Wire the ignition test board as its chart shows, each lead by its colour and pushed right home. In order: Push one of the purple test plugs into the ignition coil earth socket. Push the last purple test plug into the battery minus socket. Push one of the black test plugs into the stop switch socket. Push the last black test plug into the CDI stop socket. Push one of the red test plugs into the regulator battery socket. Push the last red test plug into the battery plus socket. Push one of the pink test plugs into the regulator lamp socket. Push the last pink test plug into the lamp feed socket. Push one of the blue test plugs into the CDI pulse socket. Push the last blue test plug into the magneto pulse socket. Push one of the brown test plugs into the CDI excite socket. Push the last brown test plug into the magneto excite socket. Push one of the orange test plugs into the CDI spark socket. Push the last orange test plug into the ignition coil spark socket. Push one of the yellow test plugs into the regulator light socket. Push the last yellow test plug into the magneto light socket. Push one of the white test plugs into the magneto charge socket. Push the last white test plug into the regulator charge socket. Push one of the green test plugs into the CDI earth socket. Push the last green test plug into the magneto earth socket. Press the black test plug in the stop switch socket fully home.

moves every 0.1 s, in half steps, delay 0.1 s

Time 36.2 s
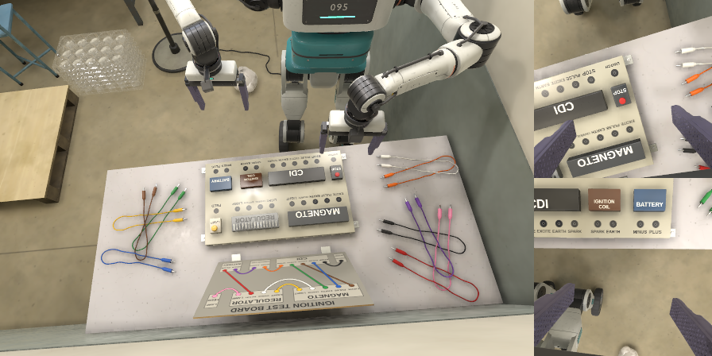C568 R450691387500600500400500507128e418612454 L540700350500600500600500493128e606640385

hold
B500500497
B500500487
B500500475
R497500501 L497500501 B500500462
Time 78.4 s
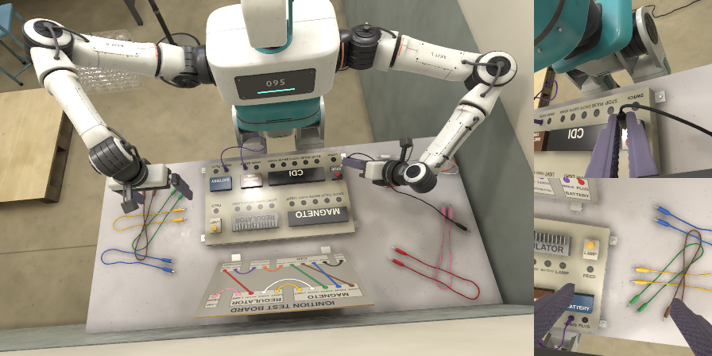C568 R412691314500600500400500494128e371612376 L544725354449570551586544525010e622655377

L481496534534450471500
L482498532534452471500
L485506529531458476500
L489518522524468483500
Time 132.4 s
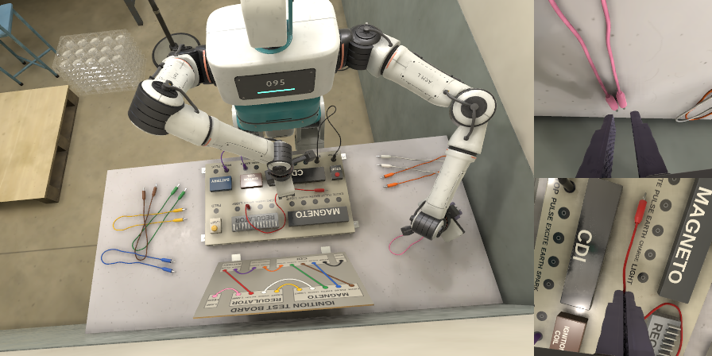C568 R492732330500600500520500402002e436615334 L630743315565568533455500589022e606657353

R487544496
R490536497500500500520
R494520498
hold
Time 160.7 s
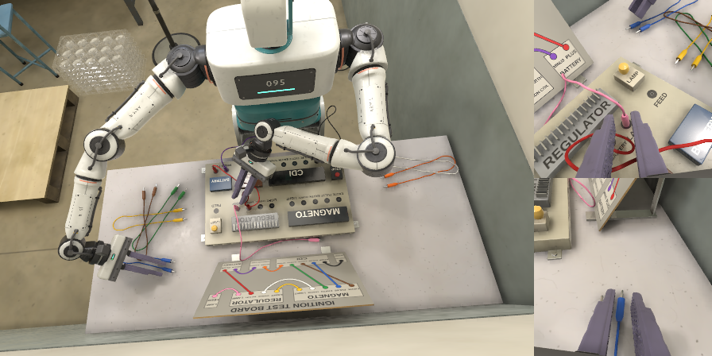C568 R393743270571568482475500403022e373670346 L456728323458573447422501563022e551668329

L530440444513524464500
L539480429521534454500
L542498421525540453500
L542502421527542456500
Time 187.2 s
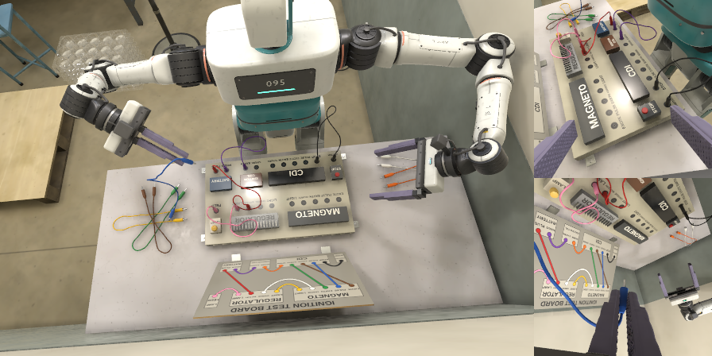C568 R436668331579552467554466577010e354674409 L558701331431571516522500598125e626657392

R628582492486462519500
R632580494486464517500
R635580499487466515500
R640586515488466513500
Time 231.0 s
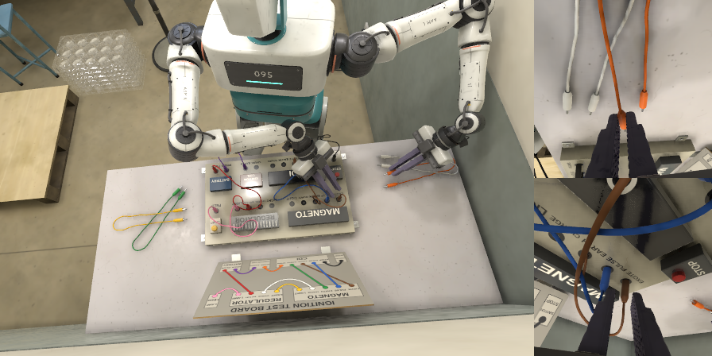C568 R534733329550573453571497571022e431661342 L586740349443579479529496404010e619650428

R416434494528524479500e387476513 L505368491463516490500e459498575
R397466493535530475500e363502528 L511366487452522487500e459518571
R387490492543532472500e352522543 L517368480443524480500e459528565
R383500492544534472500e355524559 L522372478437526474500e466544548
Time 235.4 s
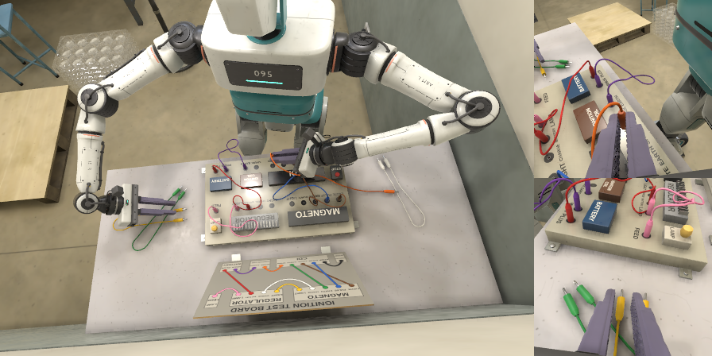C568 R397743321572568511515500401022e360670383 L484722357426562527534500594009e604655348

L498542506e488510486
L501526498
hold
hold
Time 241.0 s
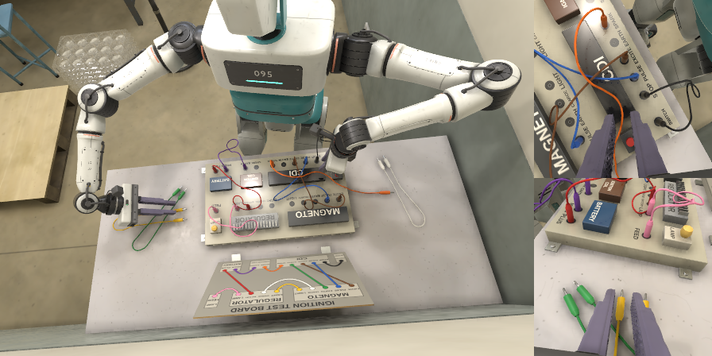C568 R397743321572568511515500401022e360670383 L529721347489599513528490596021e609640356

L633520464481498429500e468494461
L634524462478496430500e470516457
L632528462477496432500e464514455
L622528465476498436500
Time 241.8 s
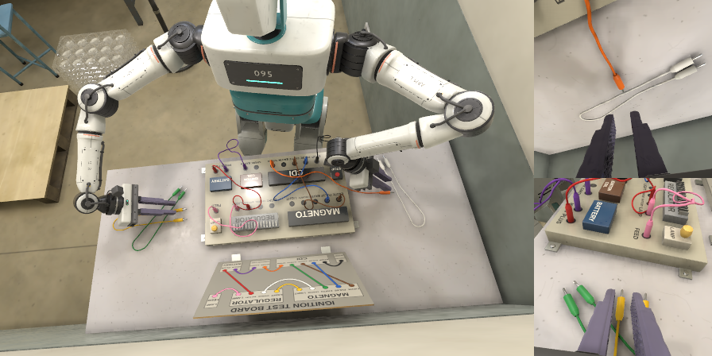C568 R397743321572568511515500401022e360670383 L579734333570571488518499598021e595643341

L506554500
L500538500
L500516500
L500504500
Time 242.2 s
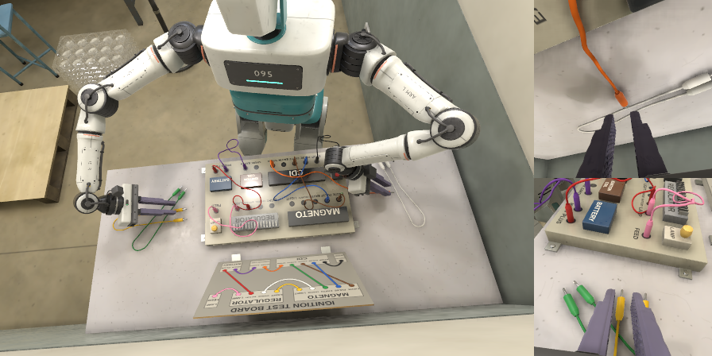C568 R397743321572568511515500401022e360670383 L580743333572568487518500598021e590650336

hold
hold
L497516501500498500500
L497532501e499532496
L498534499e501538498
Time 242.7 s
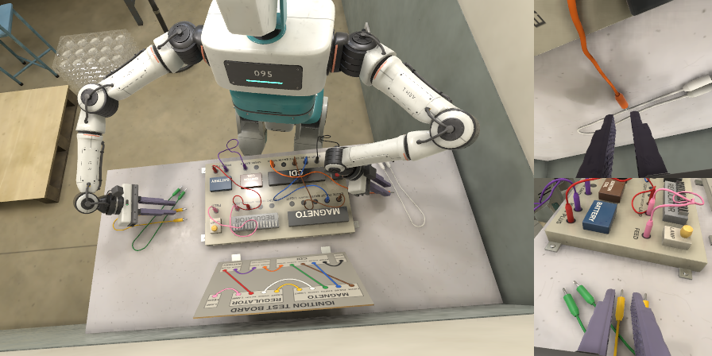C568 R397743321572568511515500401022e360670383 L580745333572568487518500598021e590652335

L500530500499500502479e496526499
hold
L500504500500500500500
hold
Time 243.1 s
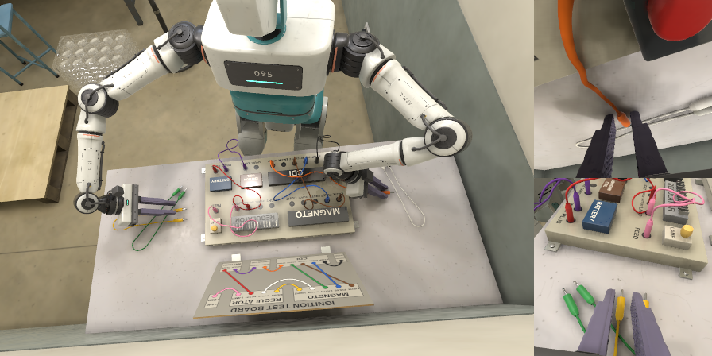C568 R397743321572568511515500401022e360670383 L580751333572568487517500598021e590657335

hold
hold
L498498499
L498482499
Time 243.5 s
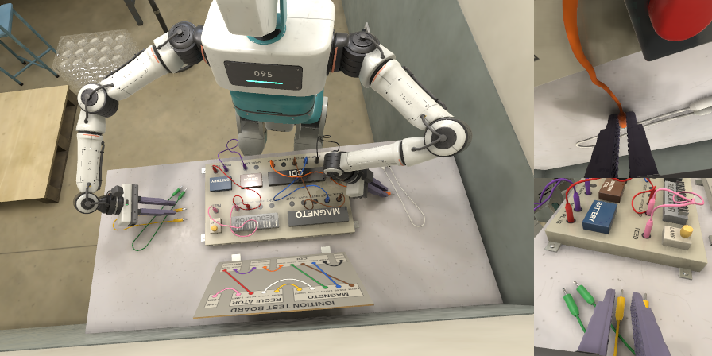C568 R397743321572568511515500401022e360670383 L580751333572568487517500598011e590657335

L496460501501500503500
L477438507504500508500
L454424513505500512500
L432418516507500519500
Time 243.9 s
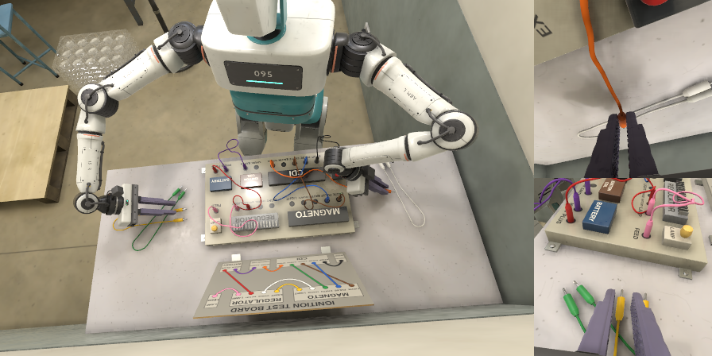C568 R397743321572568511515500401022e360670383 L578743333570571488518499598011e592652337

L418418520511500524500
L402430524513500531500
L389446526515502538500e491460503
L378466528517502545500e491470501
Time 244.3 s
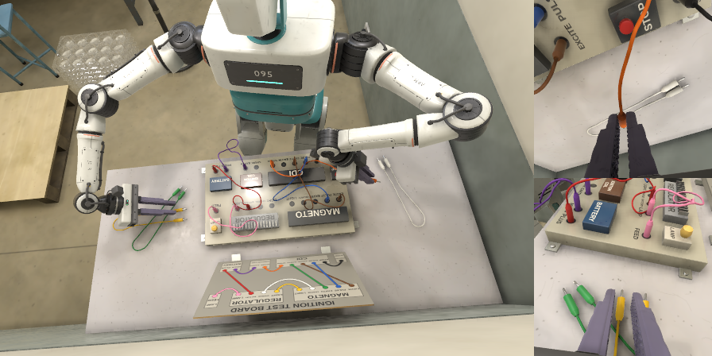C568 R397743321572568511515500401022e360670383 L560726338555583493519496598011e593643339

L370484532519502552500
L366494533518504556500
L362496532517504558500
L360496531517504558500e502522494
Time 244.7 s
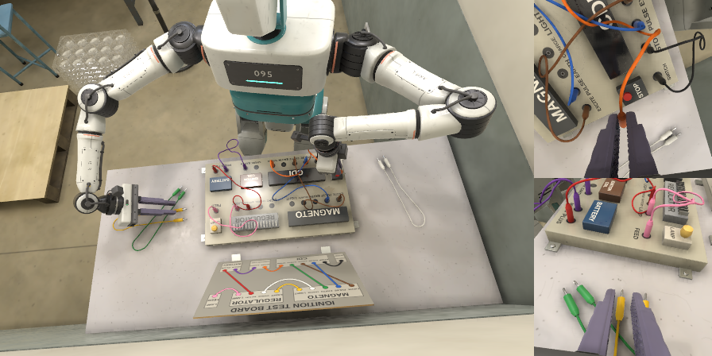C568 R397743321572568511515500401022e360670383 L533721344522597503524492597011e592640339

L360494531517504558500e500522494
L362492532515504559500e498530493
L363488530512504561500
L363486530512502561500
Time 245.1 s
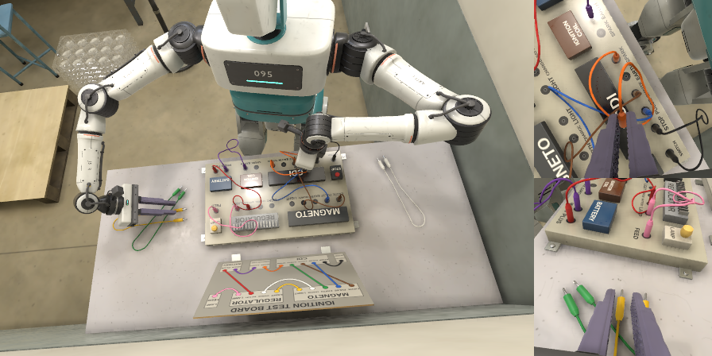C568 R397743321572568511515500401022e360670383 L504719351481597514531492595011e591644337

L367488529513502559500
L385498525509502551500e481552486
L409512517506500542500
L444538512504500527500
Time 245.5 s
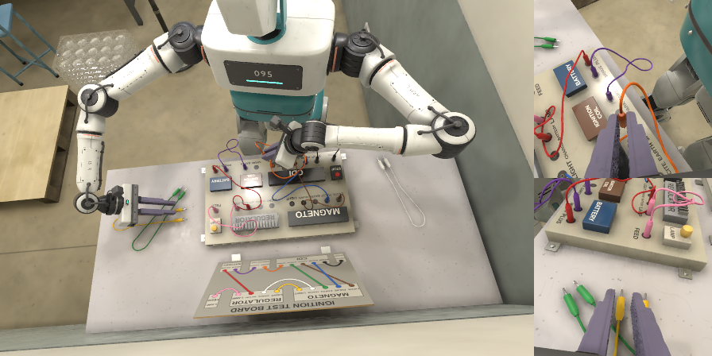C568 R397743321572568511515500401022e360670383 L476717357446581523535498594011e587655334

L475558505503500511500
L493560502
L497548501
L500528500
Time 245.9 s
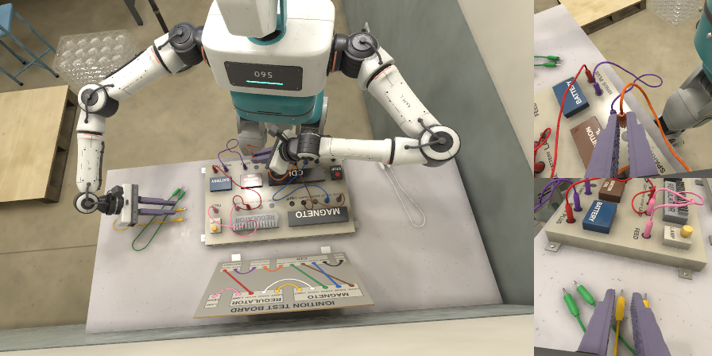C568 R397743321572568511515500401022e360670384 L469727359436573524536500593011e585665333

hold
hold
hold
L501512498502498501500
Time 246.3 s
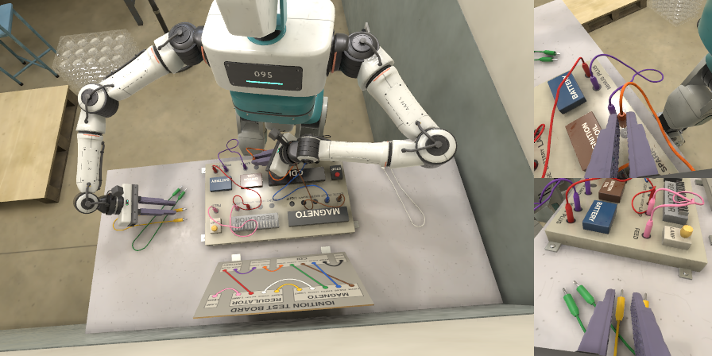C568 R397743321572568511515500401022e360670384 L469731359436573524536500593011e585667333

L501522498504496499500
L501524498
L500522500
L500518500
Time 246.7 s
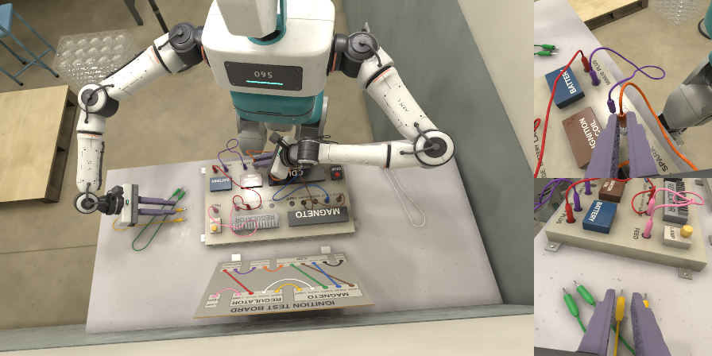C568 R397743321572568511515500401022e360670384 L469735359436573525534498594011e585669333

L500512500
L500512500e498500499
L500512500
L500508500
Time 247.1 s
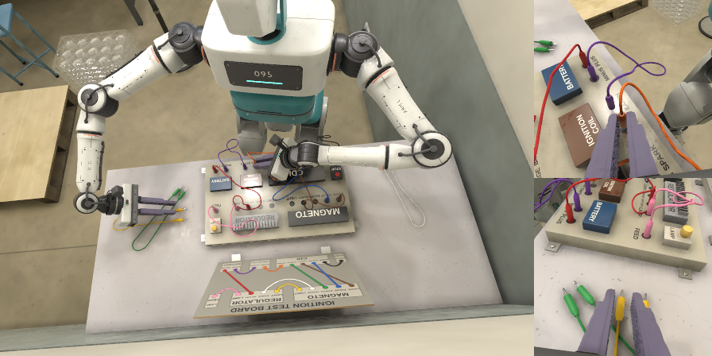C568 R397743321572568511515500401022e360670383 L469738359436573525534498594011e584671333

hold
hold
L503518499499500497500
L504532499497500495500
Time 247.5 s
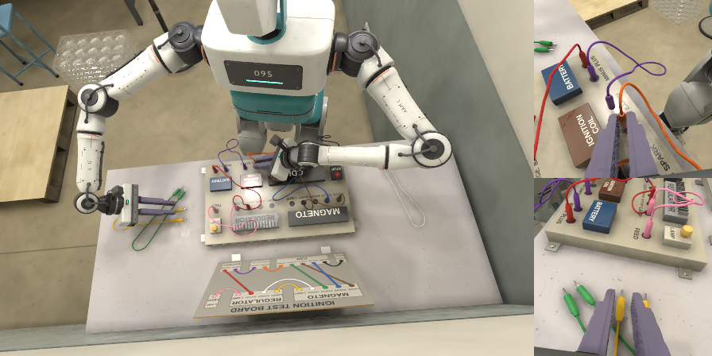C568 R397743321572568511515500401022e360670383 L469738359436573524534498594011e585671333

L507542498498500493500
L509548497499498489500
L509548497
L509542499
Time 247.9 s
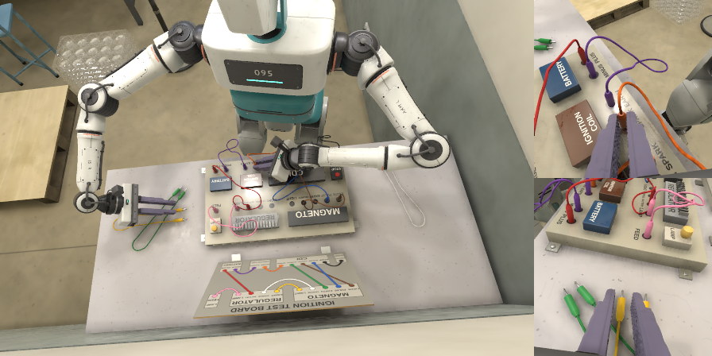C568 R397743322572568511515500401022e360670383 L469741358435572524534499594011e584672334

L507538498497500489500
L507536498
L504526499499500491500
L504516501499498496500
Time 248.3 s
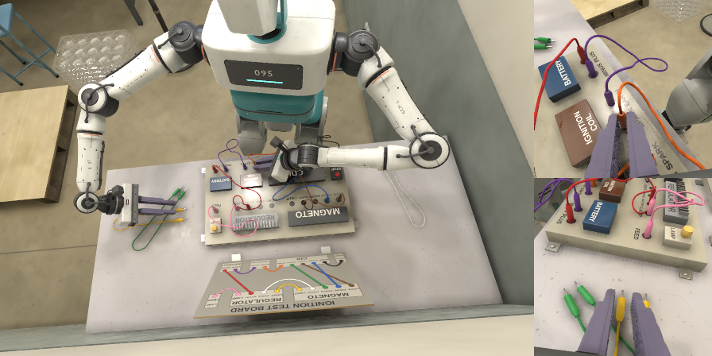C568 R397743322572568511515500401022e360670383 L469741358435573524534499594010e584673333

L502514501501498496500
L502512501
hold
hold
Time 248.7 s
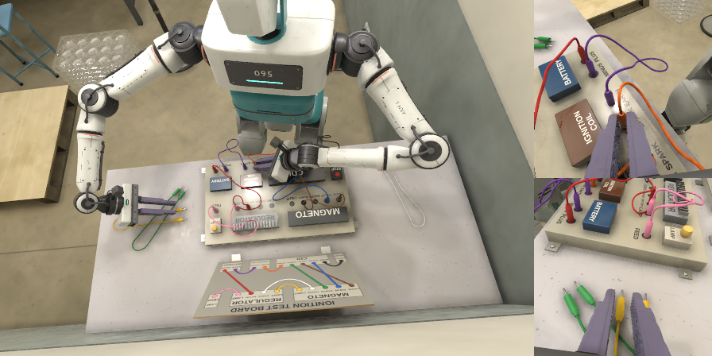C568 R397743321572568511515500401022e360670383 L469741358435572524534499594010e584673333

R500500500500500500496
hold
R499510497
R499526497
R501534498
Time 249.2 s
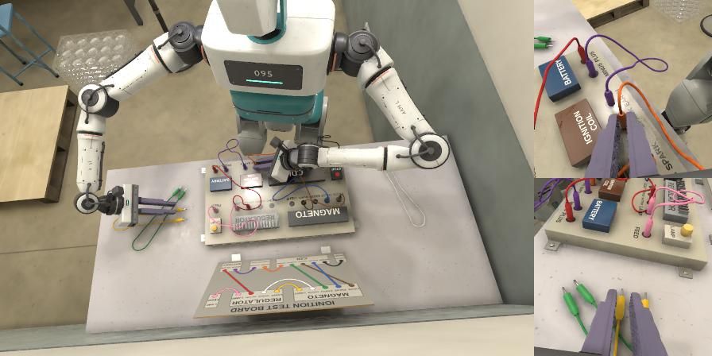C568 R397745321572568511515500401018e360670383 L469741358435573524534499594010e584673333

R501534498
R500524500
hold
R500502500
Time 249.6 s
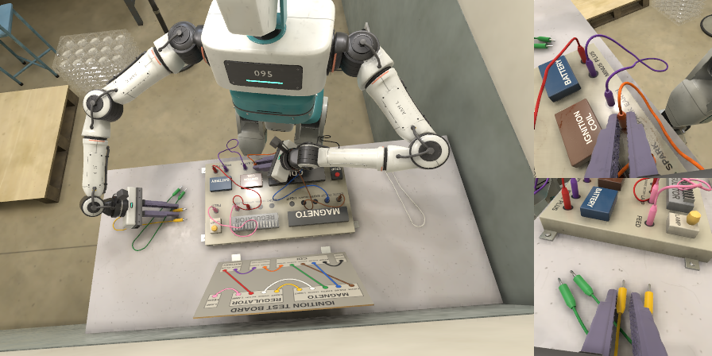C568 R397751321572568511514500401018e362674381 L469741358435573524534499594010e584673333

R500502500500500500482
hold
hold
hold
hold
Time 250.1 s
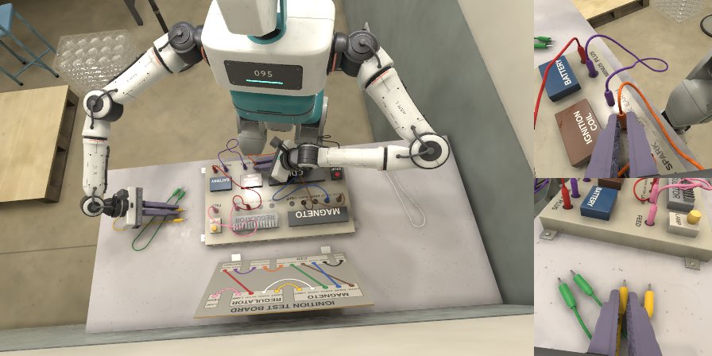C568 R397751321572568511514500401010e362674381 L469741358435573524533499594010e584673333

hold
L502512501499500496511
hold
hold
hold
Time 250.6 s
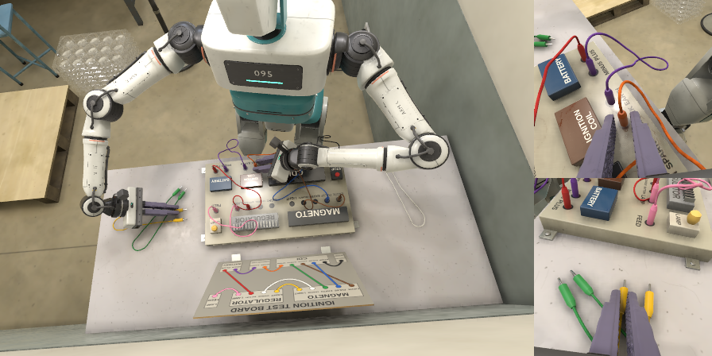C568 R397751321572568511514500401009e362674381 L469742358436573524533498594021e584673333

R500490500 L508498501
R500470500 L516482495
R498442499496498501500 L525458493502498501500e530466512
R496412501490496499500 L531430495507496498500e541450515
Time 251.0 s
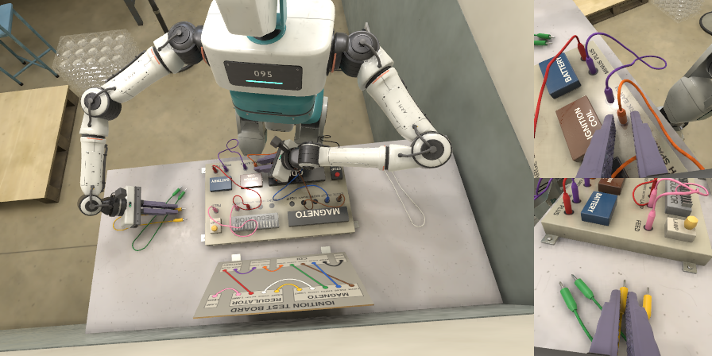C568 R397746321572569510515500401009e361672382 L471739358437574524533498594021e585672334

R493388502482496496500 L542414499515488492500e547450525
R489374503476494497500 L559412500525480487500e557452539
R487366502467492498500 L575432503537472482500
R487364502457488497500 L589466505545466478500
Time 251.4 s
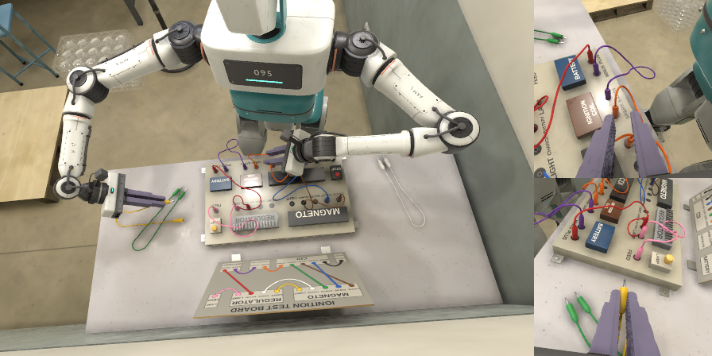C568 R395721321572569502518484403009e355662392 L482721357439575527521483596021e595661339

R485364500448486498500 L595492505548462473500
R486362498441486502500 L597500504549462469500
R484362497437486505500 L599502504548460469500
R484364497437486507500 L599502504546460466500
